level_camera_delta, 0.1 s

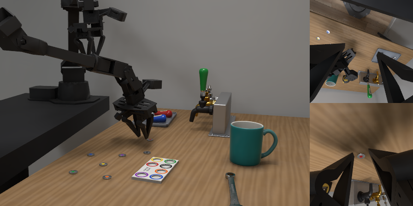R -33 280 993, 27 93 25, -70 1 71, 31. L -187 61 1052, 7 100 4, 19 -5 98, 66. Camera 1105, 0 19 98, 100 -1 0

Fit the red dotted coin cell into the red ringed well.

R502502502500500500500 L500500500
